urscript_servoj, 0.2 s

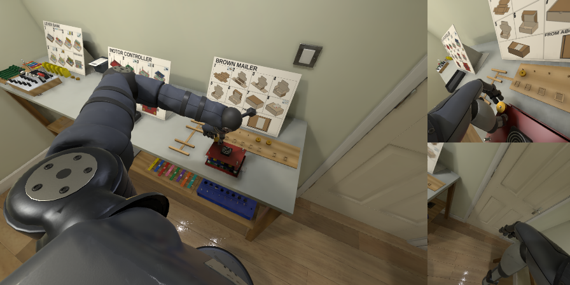R joints -8 65 54 127 79 -105 16, 357 -451 332, 0 0 -100, 100 0 0, 96, tips 15 -12 123, 21 106 124, 4 106 125, -13 107 122, -28 104 102. L joints 82 56 -104 115 50 -98 133, 475 320 92, -1 -3 -100, -37 -93 3, 30, tips 15 -25 124, 24 -69 126, 6 -70 125, -10 -40 66, -21 -39 59. Torso joints 734. Base. Head 38 50. Camera 110 48 621, 50 40 -77, 62 -78 0
servoj([-0.1434, 1.1307, 0.9413, 2.2118, 1.3817, -1.8314, 0.2784]) # right
rq_move(0) # right
set_thumb([0.015, -0.012, 0.123]) # right
set_index([0.021, 0.106, 0.124]) # right
set_middle([0.004, 0.106, 0.125]) # right
set_ring([-0.013, 0.107, 0.122]) # right
set_little([-0.028, 0.104, 0.102]) # right
servoj([1.4261, 0.9733, -1.8069, 2.0136, 0.8767, -1.7027, 2.3136]) # left
rq_move(175) # left
set_thumb([0.015, -0.025, 0.124]) # left
set_index([0.024, -0.069, 0.126]) # left
set_middle([0.006, -0.070, 0.125]) # left
set_ring([-0.010, -0.040, 0.066]) # left
set_little([-0.021, -0.039, 0.059]) # left
set_torso([0.734])
set_base([0.000, 0.000, 0.0000])
set_head([0.6698, 0.8801])

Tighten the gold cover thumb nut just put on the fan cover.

servoj([-0.1433, 1.1300, 0.9420, 2.2127, 1.3820, -1.8321, 0.2784]) # right
servoj([1.4263, 0.9732, -1.8074, 2.0136, 0.8781, -1.7021, 2.3113]) # left
rq_move(182) # left
set_thumb([0.015, -0.027, 0.124]) # left
set_index([0.024, -0.066, 0.126]) # left
set_middle([0.006, -0.068, 0.125]) # left
set_ring([-0.010, -0.041, 0.066]) # left
set_little([-0.022, -0.039, 0.059]) # left
set_base([0.000, 0.000, 0.0003])
set_head([0.6670, 0.8802])
